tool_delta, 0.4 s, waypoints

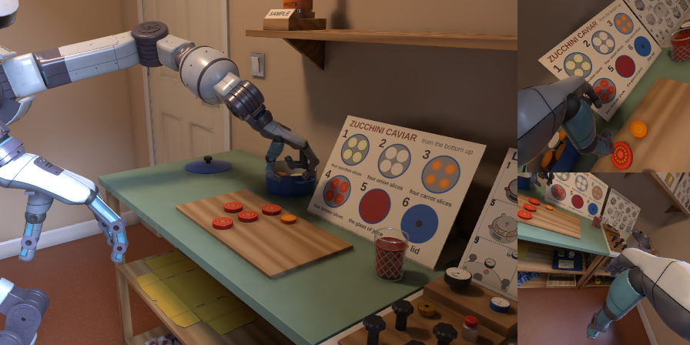R -301 357 686, 0 100 0, 100 0 9, 119, tips 21 -14 152, 30 130 154, 6 130 155. L 89 429 1237, 5 100 -4, -99 4 -14, 34, tips 23 -21 139, 23 -96 140, 9 -54 92. Base. Camera 543, 0 32 95, 100 0 0

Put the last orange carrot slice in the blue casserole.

R500500500500500500500 L550520554497496523500t500500500i500500500m500500500 B500500500
